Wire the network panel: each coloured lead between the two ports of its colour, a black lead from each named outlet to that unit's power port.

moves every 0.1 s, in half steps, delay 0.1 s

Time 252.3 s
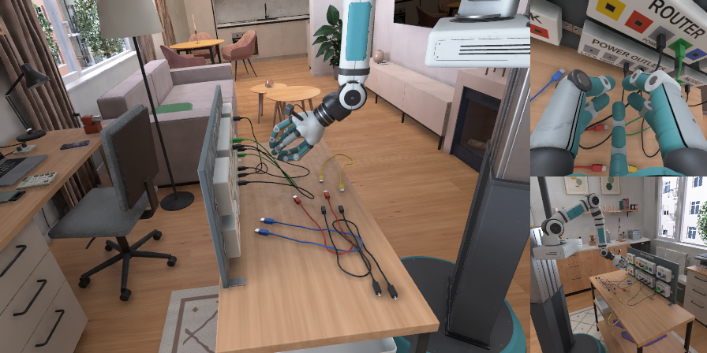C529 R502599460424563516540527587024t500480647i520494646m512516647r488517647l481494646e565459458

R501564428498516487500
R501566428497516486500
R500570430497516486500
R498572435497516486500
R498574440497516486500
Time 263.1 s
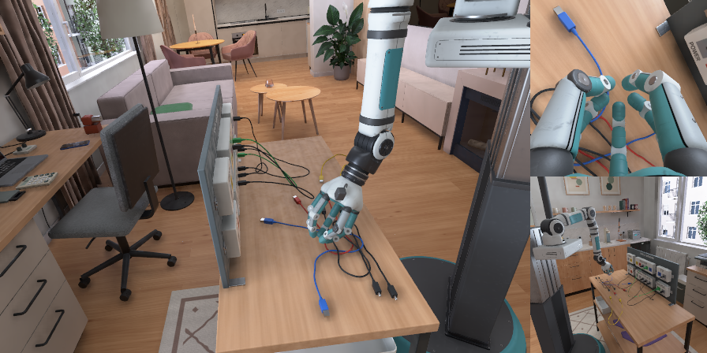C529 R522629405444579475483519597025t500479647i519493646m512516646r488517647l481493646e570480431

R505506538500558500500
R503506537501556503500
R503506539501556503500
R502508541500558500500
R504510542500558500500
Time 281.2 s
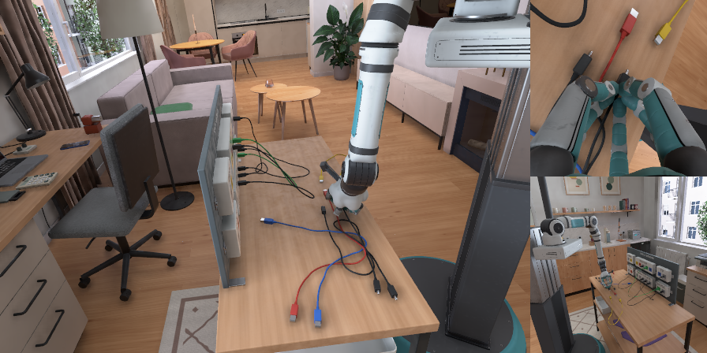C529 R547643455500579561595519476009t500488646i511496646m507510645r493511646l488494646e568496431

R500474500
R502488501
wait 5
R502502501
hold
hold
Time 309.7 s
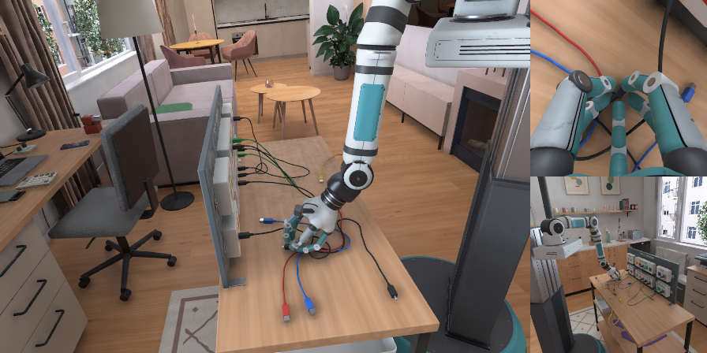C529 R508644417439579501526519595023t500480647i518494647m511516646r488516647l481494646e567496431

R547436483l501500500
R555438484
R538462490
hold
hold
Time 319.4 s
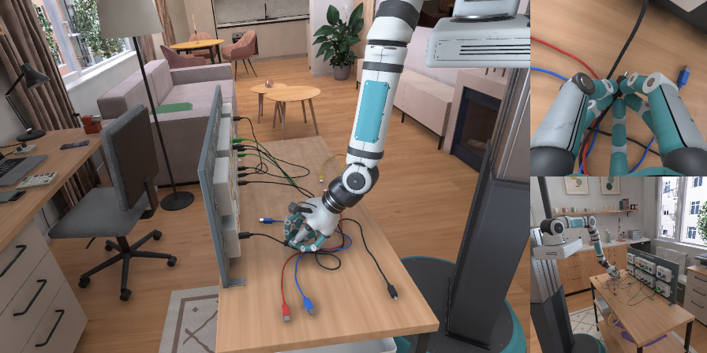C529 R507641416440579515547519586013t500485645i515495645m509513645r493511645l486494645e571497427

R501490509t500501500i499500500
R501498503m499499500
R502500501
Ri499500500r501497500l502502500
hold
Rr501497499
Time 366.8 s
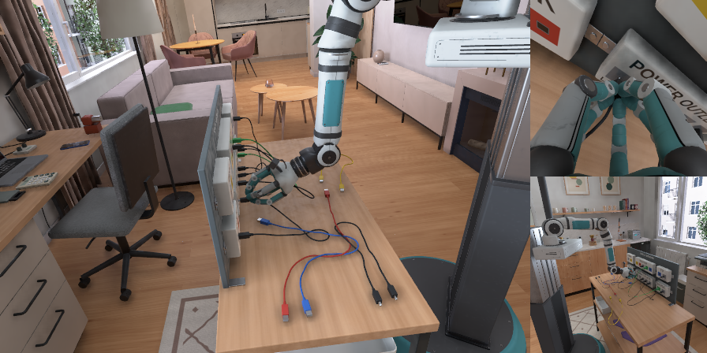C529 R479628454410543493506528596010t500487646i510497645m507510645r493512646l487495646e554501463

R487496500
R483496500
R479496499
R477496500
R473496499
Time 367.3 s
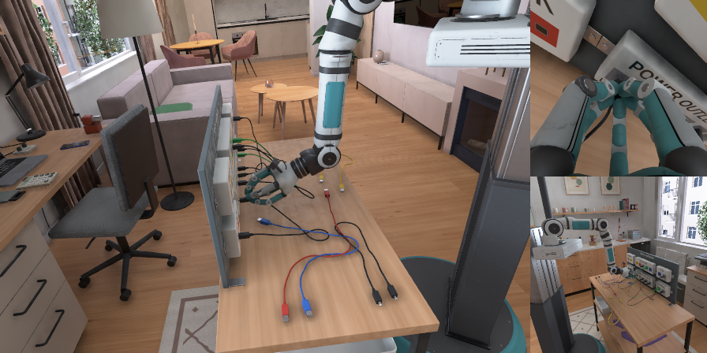C529 R478628454410542494506528596010t500487646i510497645m507510645r493512646l487495645e554502462

R470494500l504502499
R478496501r502496499
hold
hold
R483496500
R487498502
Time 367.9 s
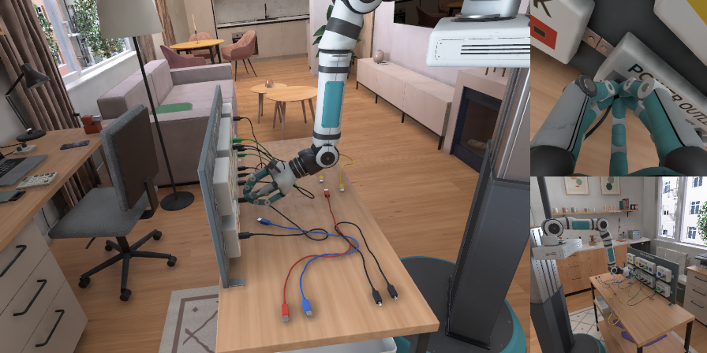C529 R477628454410543494506528596010t500487646i510497645m507510645r492512646l487495646e554502463

R493498502
R497498501
R501500503
R506500502m499498499
R506498502t500499500i501500500m501500500r500499499l502502499
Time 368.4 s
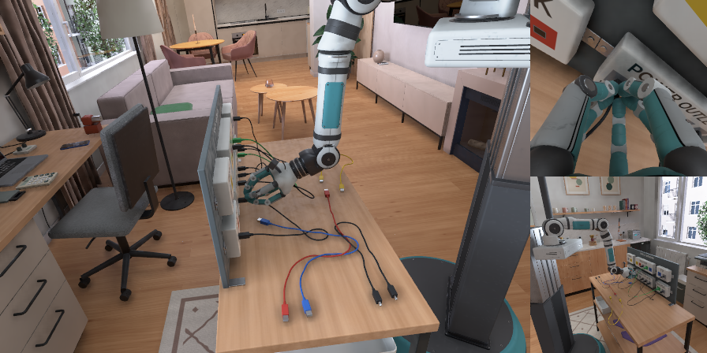C529 R478627454409541494506528596009t500487646i510497645m507510645r492511646l487495646e554502462

R508494503t500495501i506498501m503504501r497503500l497500500
R508494503t500493501i509497502m505507502r496506501l493499501
R508492501t500494501i508498501m504506501r496506501l493498501
R513486500
R518480502
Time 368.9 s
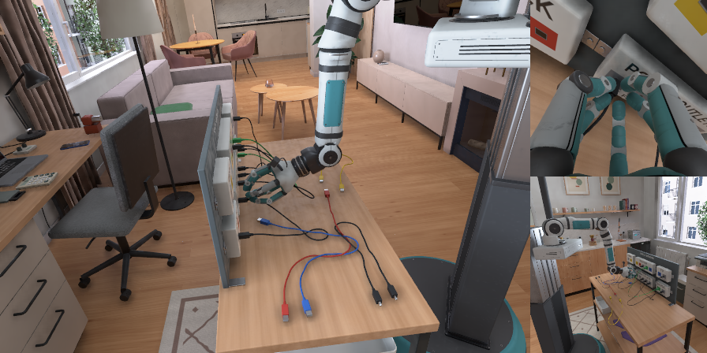C529 R479625454409541494506528596022t500480647i518494647m511515647r489516646l482494647e554501462

R528474504
R539470504
R552472504
R558476504
R554482505
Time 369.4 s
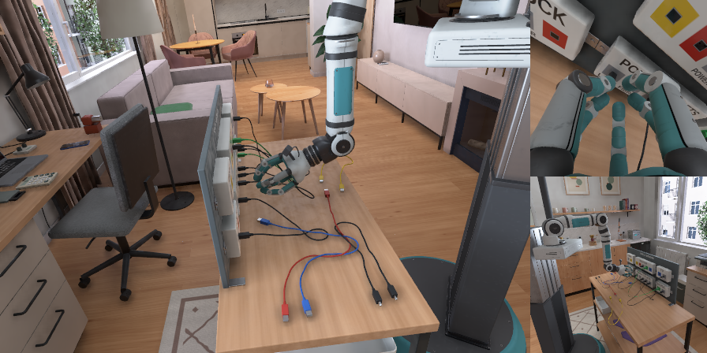C529 R489618455409541494506528596025t500480647i519494646m512517647r488517646l481494647e554493461

R544488503
R525494501
hold
hold
hold
R517486495503494499500
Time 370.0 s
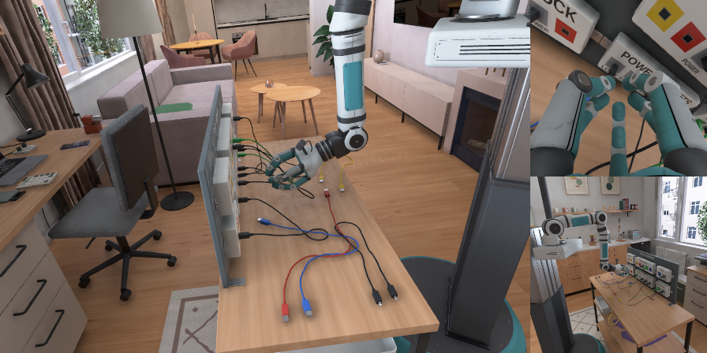C529 R496616455409541494506528596025t500480647i520494646m512517647r488517646l481494647e555489460

R531470486503484497500
R533470467506468494500
R530482451512456491500
R524492439514452490500
R517500430512450490500
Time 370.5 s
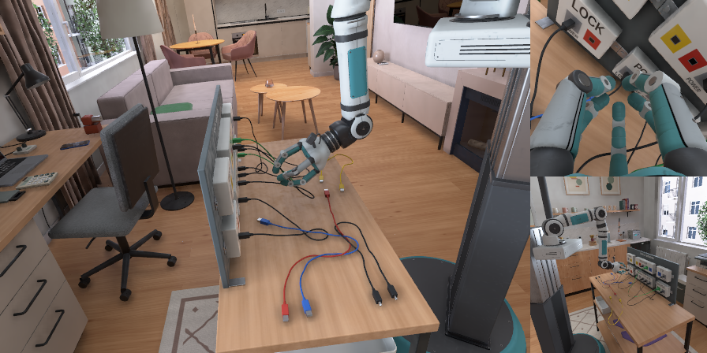C529 R503610448414546477486523596025t500480647i520494646m512517647r488517646l481494647e556481462

R513506424513448488500
R512512421513448488500
R510516419512448490500
R509520416512448490500
R505524415513448488500
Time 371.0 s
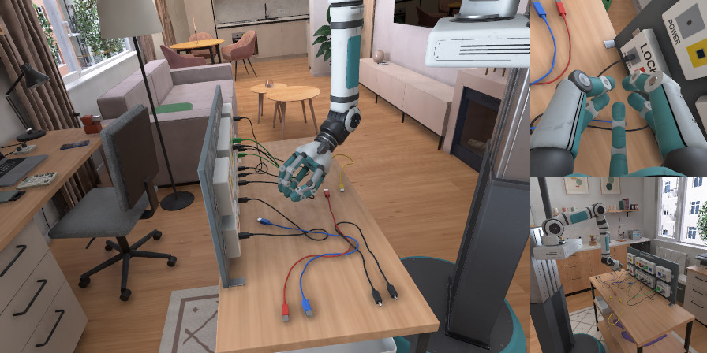C529 R506612428435557451449515585025t500480647i520494646m512517647r488517646l481494647e557476462

R505528415513448488500
R505530417513450488500
R503534420512450490500
R503538429512452490500
R502540435512454490500
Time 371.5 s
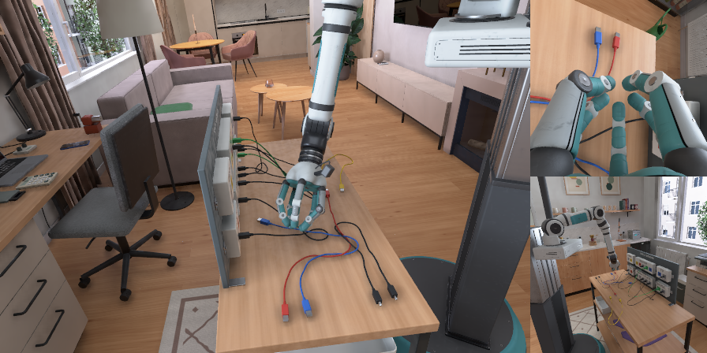C529 R508621402473570434415514550025t500480647i520494646m512517647r488517646l481494647e558482455

R502544441512456491500
R504552448512456491500
R505554463509466493500
R505550481506482496500
R503534492
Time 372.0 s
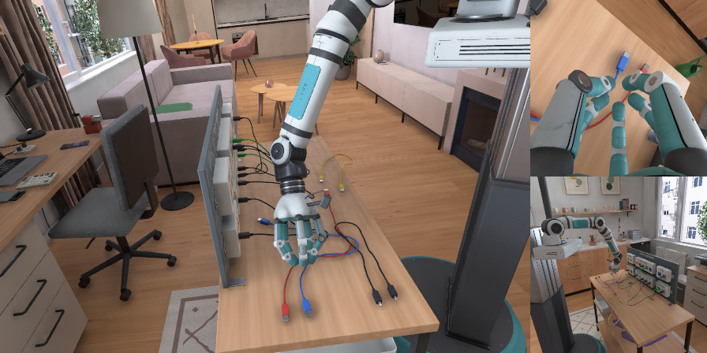C529 R509634387505578438403519516025t500480647i520494646m512517647r488517646l481494647e558501448

R503514499500498500500
hold
hold
R503502499
R502508484
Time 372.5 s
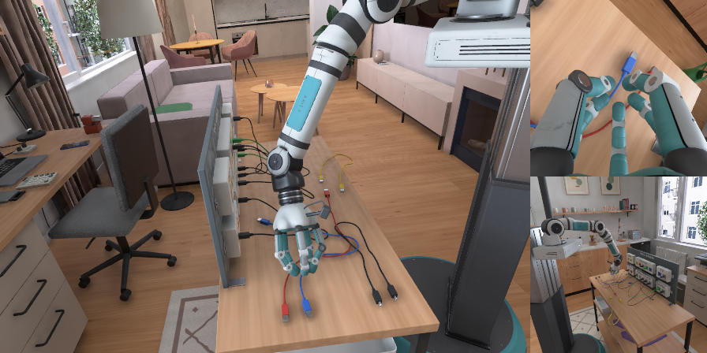C529 R509638386508579439403519513025t500480647i520494646m512517647r488517646l481494647e559506448

R499514468499498502500
R499520461
R499526461500498500500
R499528468500498500500
R502528477499498502500
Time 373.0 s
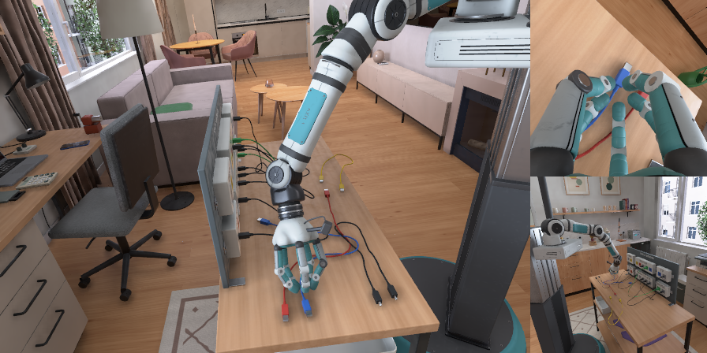C529 R508643378508579439403519511025t500480647i520494646m512517647r488517646l481494647e561515445

R503524486
R503516491
R501508496500500500500
hold
Rl497501501
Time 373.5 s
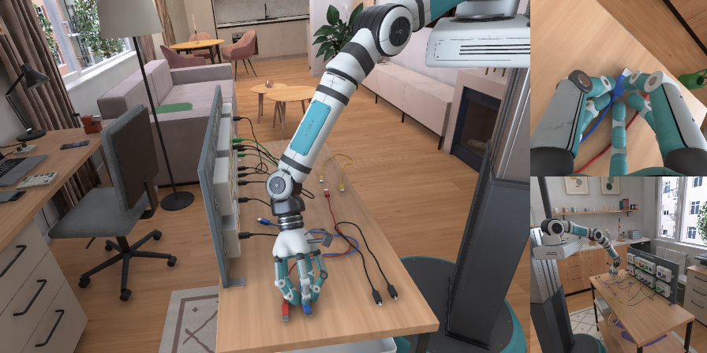C529 R508648375509579439402519510023t500480647i520494646m512517647r489515645l483493646e564523444

R504504499t500502500i498500500m499499500r499500501l499501501
Rt500506500i495501500m497496500r501498501l503502501
hold
Ri496501500m497496500r501497501l502502501
Rt500503498i496501498m498496498r501498499l503502498
Rt500500499i498501500m499499500r500498501l500501500
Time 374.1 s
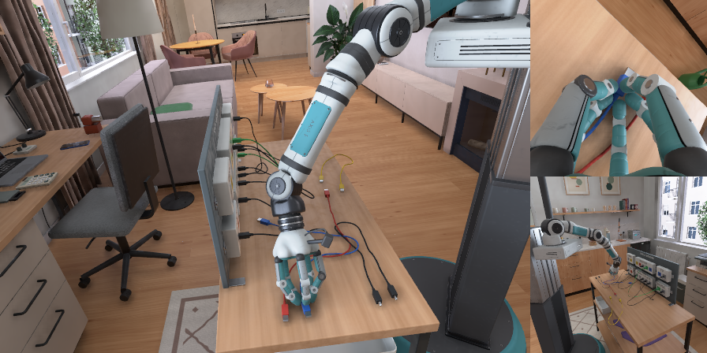C529 R508648374509579439402519510015t500485647i515495647m509513647r492513646l486494646e564524444

Rt500501500m499499500r498500501
Ri499500500m499499500r499499500l501502500
R502498501t500503499i497501498m498496498r501497498l504503498
R502496501i496501498m497496498r502496498
R502492501t500503498l504503498
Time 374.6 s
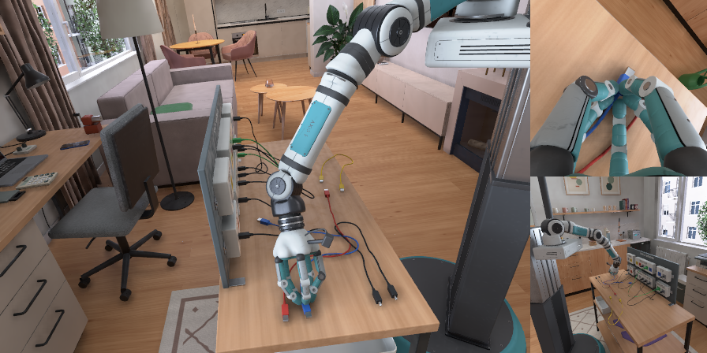C529 R508648374509579439402519510011t500487646i512496646m508511646r492512646l487495646e564523444

R504490501
R504486501t500502499
R502480501
R502476501
R502472501
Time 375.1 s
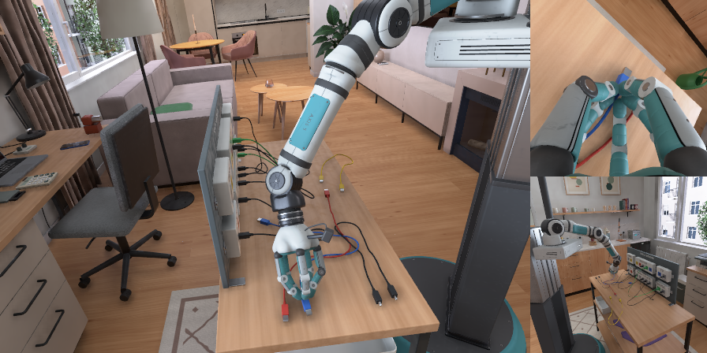C529 R508644374509579439402519510009t500488646i511496645m507509646r493512646l488495646e563519443

R502470501
R504480501
hold
hold
hold
R500498517500512500500
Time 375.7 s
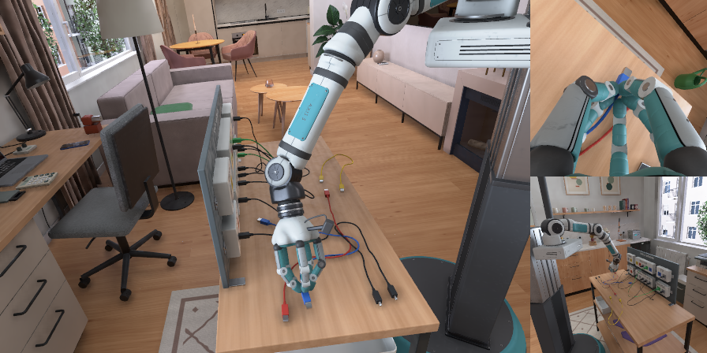C529 R508639374509579439402519510009t500488646i511496645m507509646r493512646l488495646e562512443

R495494537500524500500
R492496544500532500500
R492500544500536500500
R490504539500538500500
R490506535502538501500
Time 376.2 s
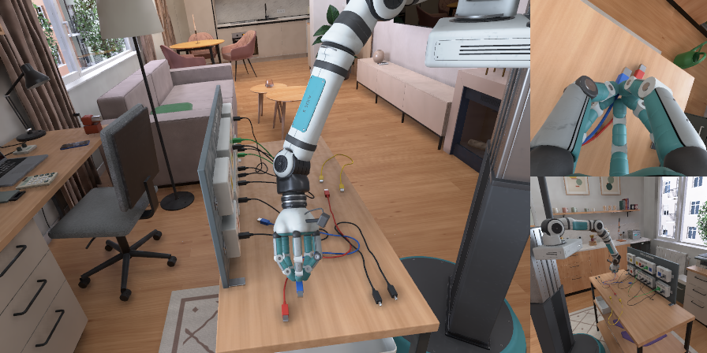C529 R506638383495579439407519532009t500488646i511496645m507509646r493512646l488495646e560504445

R489508530502538501500
R487508525499538502500
R484508520499538502500
R483510517500538500500
R483510513500540500500
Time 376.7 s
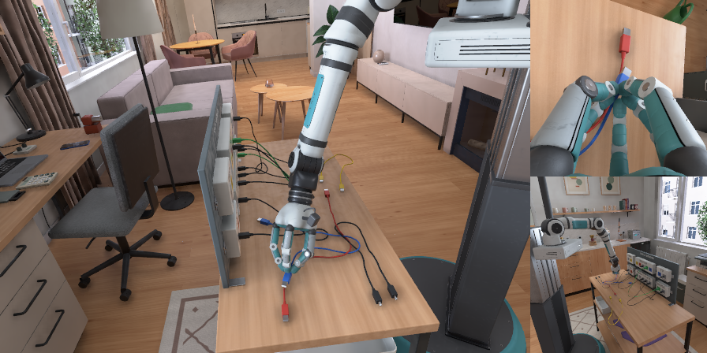C529 R501640391474579444424519563009t500488646i511496645m507509646r493512646l488495646e560501445

R483512511500540500500
R480512508500538500500
R477512504500536500500
R474512497501532503500
R470516494501526503500
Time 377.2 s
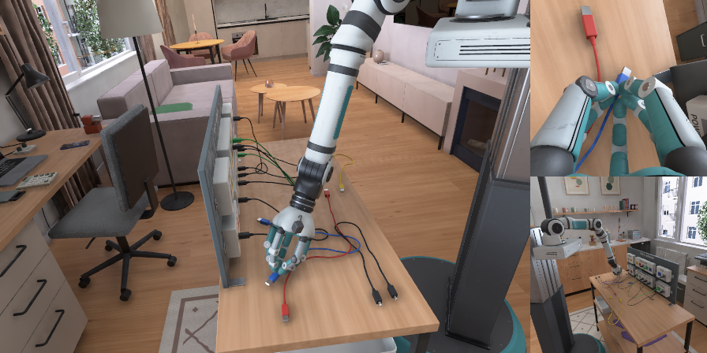C529 R495643394456579457451519585009t500488646i511496645m507509646r493512646l488495646e561503441

R476520491500516500500
R484518490
R493512495
R498504499
hold
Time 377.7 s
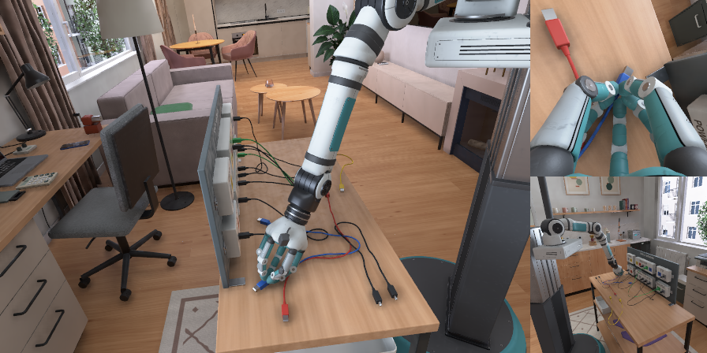C529 R489648392451579463462519591009t500488646i511496645m507509646r493512646l488495646e563510439

hold
R500500500l503502498
R499496497t500499500i501500500m500500499r499499499l501501499
R499494497t500495501i505499501m503504500r497502500l496499500
R501492498t500492501i508498501m505507501r495504501l493498501
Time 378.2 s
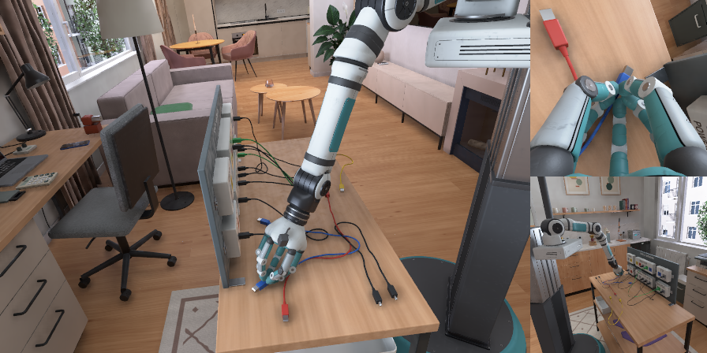C529 R488647391451579463462519591009t500488646i511496645m507509646r493512646l488495646e563510439

R507484505i507498501r495505501l493499501
R514472509r497504501
R522462510r499502500
R526454510
R530458511
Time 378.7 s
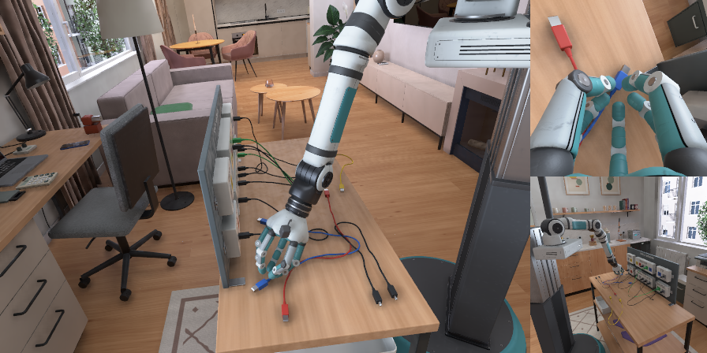C529 R490641392451579463462519591024t500480647i519494647m512516647r488517647l481494647e563502439

R530466511
R521482508
R509494503
hold
hold
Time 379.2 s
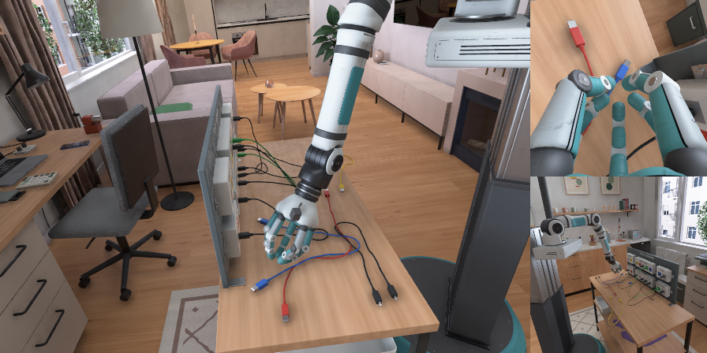C529 R496634394451579463462519591024t500480647i519494647m512516647r488517646l480494647e563492439

hold
B497505500
B491514500
B485523500
B483528500
B483527500
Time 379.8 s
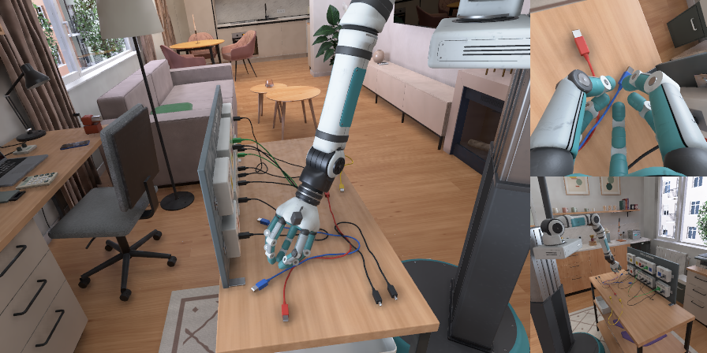C529 R496634389451579463462519591024t500480647i519494647m512516647r488517646l480494647e564493432

B486522500
B491513500
R502498507
hold
hold
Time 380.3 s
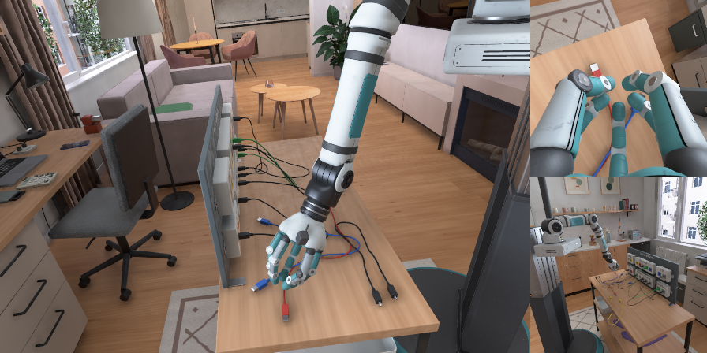C529 R497634376451579463462519591024t500480647i519494647m512516647r488517646l480494647e564492421

hold
hold
hold
hold
hold
